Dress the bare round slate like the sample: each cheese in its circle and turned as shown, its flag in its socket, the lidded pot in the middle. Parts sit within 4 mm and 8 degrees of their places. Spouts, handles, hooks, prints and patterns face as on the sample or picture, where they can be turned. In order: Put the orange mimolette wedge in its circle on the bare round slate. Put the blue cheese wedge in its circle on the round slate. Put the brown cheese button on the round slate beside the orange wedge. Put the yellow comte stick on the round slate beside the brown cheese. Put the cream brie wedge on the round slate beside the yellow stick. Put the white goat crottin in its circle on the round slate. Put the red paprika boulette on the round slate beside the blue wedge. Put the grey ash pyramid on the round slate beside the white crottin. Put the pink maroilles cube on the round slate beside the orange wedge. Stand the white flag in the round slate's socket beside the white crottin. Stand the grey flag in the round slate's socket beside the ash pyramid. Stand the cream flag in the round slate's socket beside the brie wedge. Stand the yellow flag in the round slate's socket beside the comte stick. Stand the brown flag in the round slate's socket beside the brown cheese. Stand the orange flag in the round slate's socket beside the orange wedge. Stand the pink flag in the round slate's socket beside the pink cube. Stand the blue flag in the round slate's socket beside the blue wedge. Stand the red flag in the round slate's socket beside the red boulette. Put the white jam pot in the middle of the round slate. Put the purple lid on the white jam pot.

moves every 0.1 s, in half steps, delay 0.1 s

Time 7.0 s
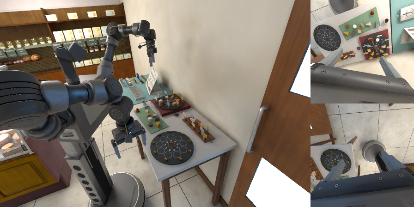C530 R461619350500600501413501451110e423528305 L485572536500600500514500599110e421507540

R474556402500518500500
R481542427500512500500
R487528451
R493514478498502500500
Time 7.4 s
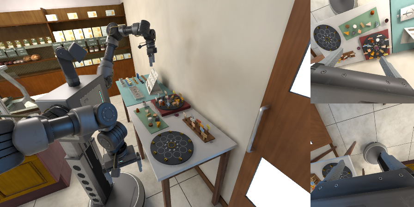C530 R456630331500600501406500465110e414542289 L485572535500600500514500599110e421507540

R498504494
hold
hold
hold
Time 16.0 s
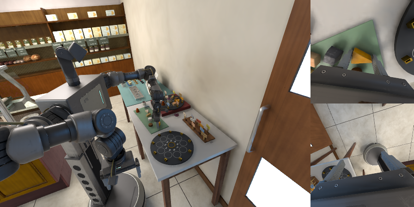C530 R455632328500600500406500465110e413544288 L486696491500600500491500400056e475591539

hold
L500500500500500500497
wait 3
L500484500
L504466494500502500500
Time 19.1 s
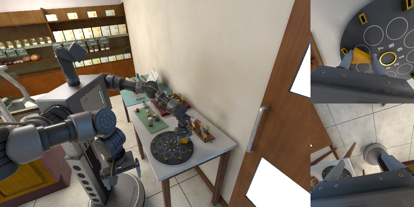C530 R455632328500600500406500465110e413544288 L531693435500600501401500484052e482597465

L498508500
L498510500
L500510500
L500506500498500500500
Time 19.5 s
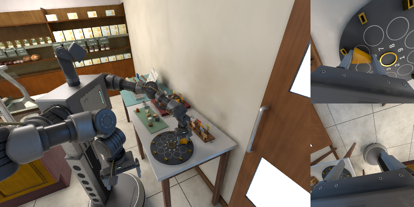C530 R455632328500600500406500465110e413544288 L531694435500600501401500484052e482599464

hold
hold
hold
L500500500500500500508
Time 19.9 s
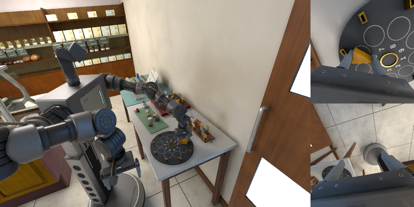C530 R455632328500600500406500465110e413544288 L531695435500600500401500484052e482599465

hold
hold
hold
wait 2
L500480500
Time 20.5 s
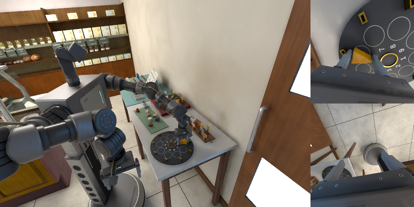C530 R455632328500600500406500465110e413544288 L531695435500600500401500484060e482599465

L498460504500498500500
L491428519500486500500
L477412543500472502500
L459430577500458500500
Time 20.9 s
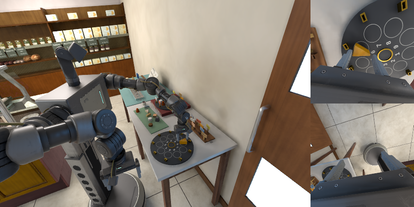C530 R455632328500600500406500465110e413544288 L529683438500600500403500475060e485588475

L439464608500448500500
L427490627500438500500
L427496631500428502500
L432500622500422502500e476500643
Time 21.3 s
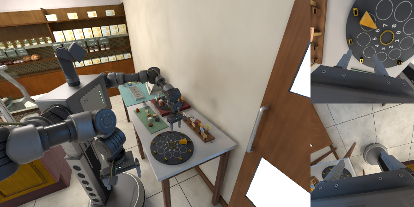C530 R455632328500600500406500465110e413544288 L516678461501600500421501439060e486585508

L436502612500418502500e470494624
L441502600500418502500
L446500595500418502500
L450502591500418502500
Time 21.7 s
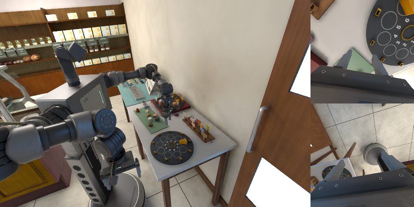C530 R455632328500600500406500465110e413544288 L506678479500600500459500409060e481584526

L452500585500418500500
L455500581502418500500
L455500577500418502500
L455500579500418502500e449502573
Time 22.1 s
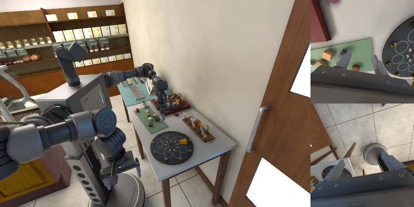C530 R455632328500600500406500465110e413544288 L497678496501600500514500401060e472586544

L455500579500418500500e447498569
L455500579500418500500
L455500581500418500500
L454500583500418502500
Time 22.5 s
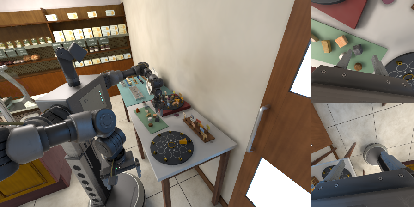C530 R455632328500600500406500465110e413544288 L488678512500600500565499424060e461586558

L452500585500418502500
L448500591500418500500
L443500598502420500500
L441500608502420500500
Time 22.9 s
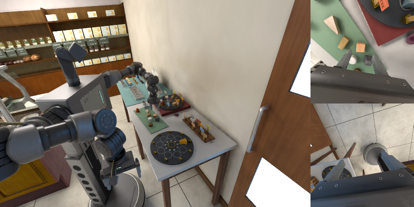C530 R455632328500600500406500465110e413544288 L478678529500600500596500471060e445588572

L434500618500422500500
L430500624500428500500
L428502625500436500500
L434510620500446500500
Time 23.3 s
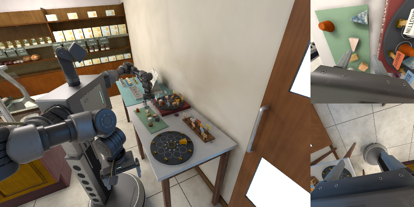C530 R455632328500600500406500465110e413544288 L465678553500600500597500522060e422587583

L441520606500456500500
L461532570502470502500
L484536531502486500500
L497532508
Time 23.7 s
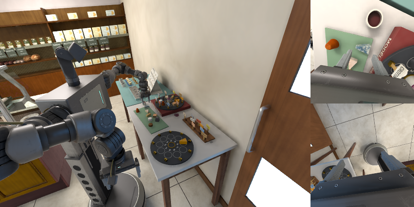C530 R455632328500600500406500465110e413544288 L455683571500600500588500548060e404587587

L500522502
L500512498500500500500
L498506500
hold
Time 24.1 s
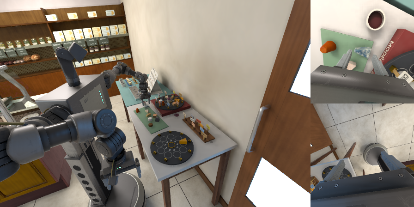C530 R455632328500600500406500465110e413544288 L455687572500600500587500549060e405587587

hold
hold
L500506498500500500506
L500516498
L500530500500498500500
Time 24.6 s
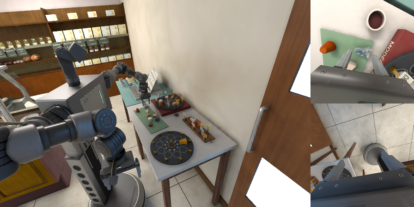C530 R455632328500600500406500465110e413544288 L455688572500600500587500549060e405587587

L500540502
L500536500
L500524500
L500512500
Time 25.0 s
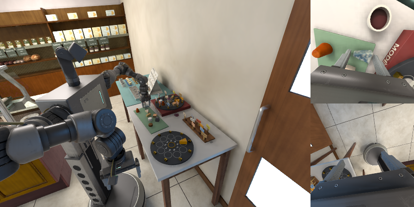C530 R455632328500600500406500465110e413544288 L455695572500600500587500549066e409589586

hold
hold
hold
hold
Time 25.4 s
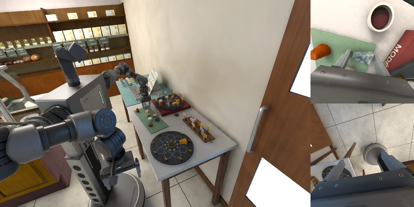C530 R455632328500600500406500465110e413544288 L455696572500600500587500549066e409589586

L500500500500500500497
L500500500500500500496
hold
L500498498500500500497
hold
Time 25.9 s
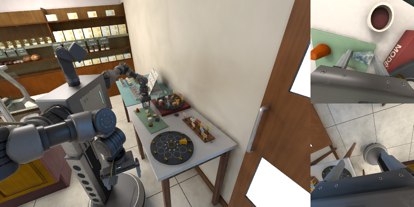C530 R455632328500600500406500465110e413544288 L455696572500600500587500549059e409589586

L500500500500500500497
hold
L498500500500500500497
hold
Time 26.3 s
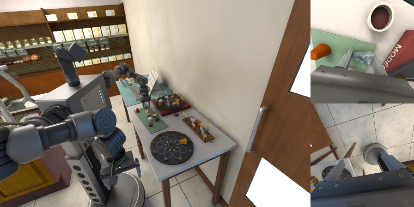C530 R455632328500600500406500465110e413544288 L455696572500600500587500549053e409589586

L500500500500500500497
hold
hold
L500484500
L502464496500502500500
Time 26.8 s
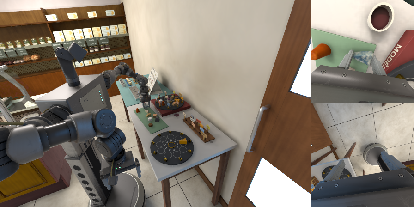C530 R455632328500600500406500465110e413544288 L455696572500600500587500549052e409589586

L510442473500506500500
L522430443500510500500
L534442410500516500500
L546464387500522500500
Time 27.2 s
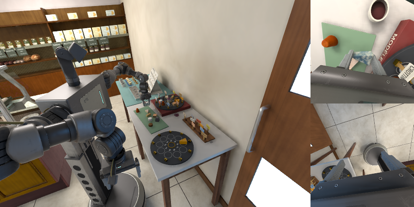C530 R455632328500600500406500465110e413544288 L458684564500600500589500545052e408587587

L553486373500526502500e610504471
L553496369500530502500e625502460
L551500369500534500500e630500446
L549500371500538500500e624506438
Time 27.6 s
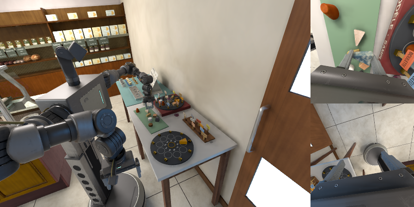C530 R455632328500600500406500465110e413543288 L467682540500600500596500528052e427588581

L549498369500544500500e625508424
L549500369500548500500e620504416
L551500369498552500500e617500400
L553500369498554500500e609488391
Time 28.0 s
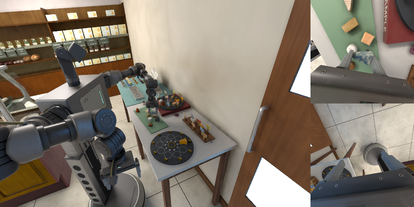C530 R455632328500600500406500465110e413544288 L477682514500600501600500497052e452589566

L551498369500558500500e600488384
L549498369500558500500e588490380
L551498371500558500500
L551500371498558500500
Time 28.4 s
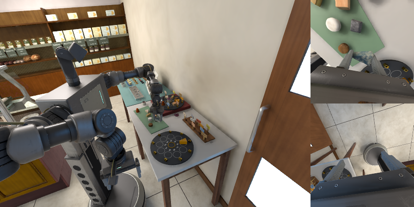C530 R455632328500600500406500465110e413544288 L487682488500600501591500459052e472587544

L551498371498556500500
L549500369498552500500
L549500371500548500500e535496366
L549500371500544498500e525492363
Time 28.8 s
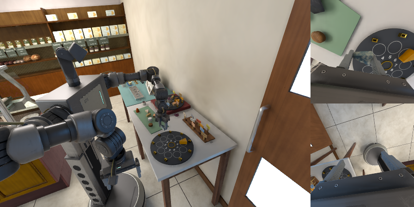C530 R455632328500600500406500465110e413544288 L499682458499600500566501425052e485588512

L551498371500540498500
L551498371498534498500
L551502371498530500500
L551506373500526500500
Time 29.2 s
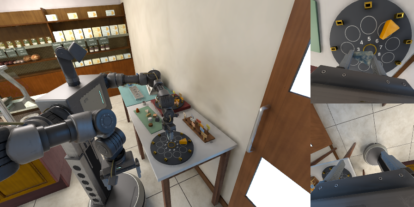C530 R455632328500600500406500465110e413544288 L507682436500600500548500412052e487587491

L546520383500522498500
L541534398500518498500
L526540436500512498500
L514538469
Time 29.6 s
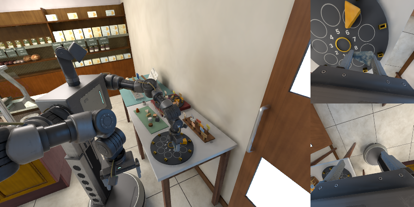C530 R455632328500600500406500465110e413544288 L516686413499600500534501406052e481592460

L506530496
L504520504
L500512502
L500508500
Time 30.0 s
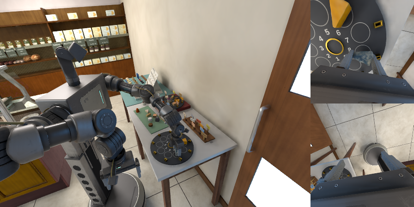C530 R455632328500600500406500465110e413544288 L517692412500600500533500406052e476598451

hold
hold
hold
hold
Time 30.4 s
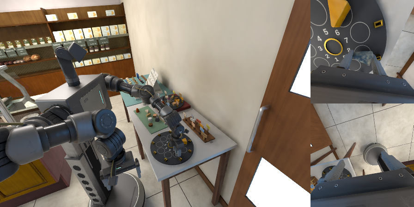C530 R455632328500600500406500465110e413544288 L517692411500600501533501406052e476599451

hold
L500504504
L498508504
L498510504
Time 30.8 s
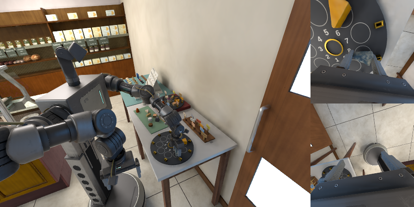C530 R455632328500600500406500465110e413544288 L517693412500600501533501406052e476599451

L500510502498500500500
hold
hold
hold
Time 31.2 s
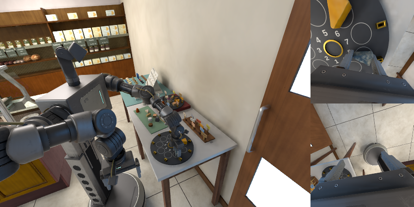C530 R455632328500600500406500465110e413544288 L517695412500600500533500406052e476600452

L500500500500500500509
hold
hold
hold
hold
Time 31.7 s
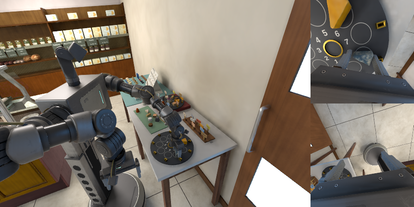C530 R455632328500600500406500465110e413544288 L517695412500600500533500406061e476600452

hold
L498484500
L498464502
L493434514
L484416531
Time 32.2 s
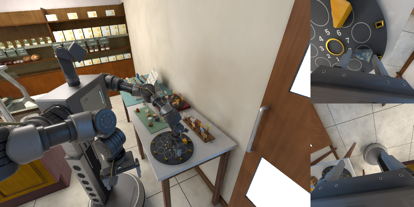C530 R455632328500600500406500465110e413544288 L516690412500600500533500406061e477597453

L464428564
L444458594500498500500
L434484616e530472648
L430494620500498502500e517468637
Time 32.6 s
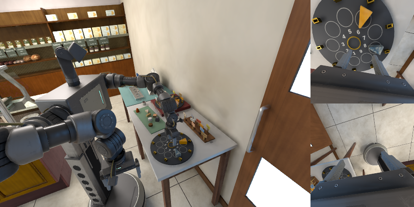C530 R455632328500600500406500465110e413544288 L509678426501600500534499406061e485587474

Re500498500 L428500621500496502500e505476629
L426500619
L426502621502496502500
L428500619
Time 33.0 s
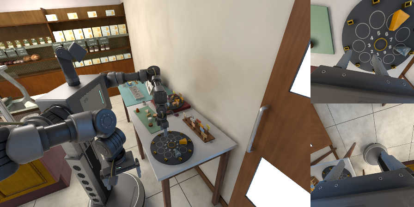C530 R455632328500600500406500465110e413544288 L495678449501600499536499407061e487582500

L428502619500496502500
L428502619500496502500
L428502619e456498617
L430504616e451496611
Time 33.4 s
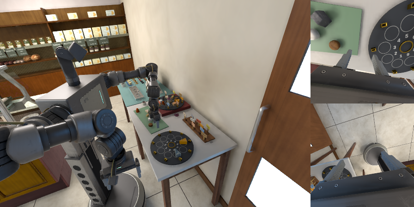C530 R455632328500600500406500465110e413544288 L481678473501600499538499407061e482582525

L437518604502498502500
L448532589
L466542556
L486538523500500500500e482538525
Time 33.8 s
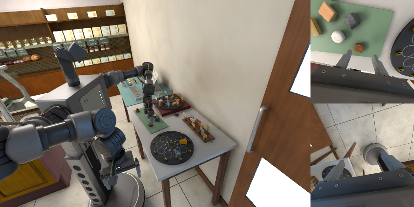C530 R455632328500600500406500465110e413544288 L469683493500600500539500408061e470586547

L498530504
L500520500
L500512498
L498508500
